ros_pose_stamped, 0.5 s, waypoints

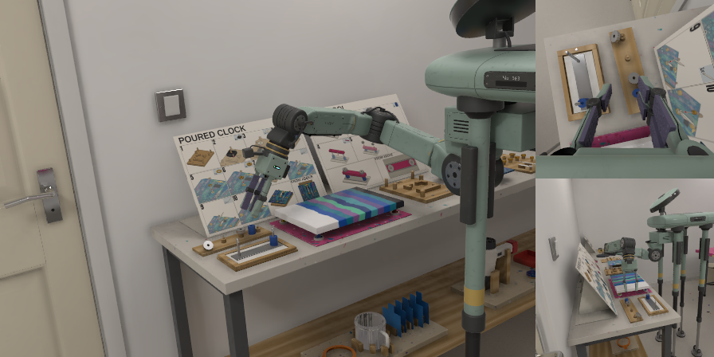R 546 453 91, 10 48 -87, 98 -21 0, 42. Base. Camera -660 1100 539, 83 -48 -26, -52 -85 -9
pose: {position: {x: 0.5457, y: 0.4534, z: 0.0911}, orientation: {x: -0.752, y: -0.607, z: -0.197, w: 0.162}}
gripper: {position: 0.0419}
base: {forward: 0.0000, left: 0.0000, turn_left: 0.000}

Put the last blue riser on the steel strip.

pose: {position: {x: 0.5736, y: 0.4530, z: 0.0757}, orientation: {x: -0.739, y: -0.622, z: -0.197, w: 0.166}}
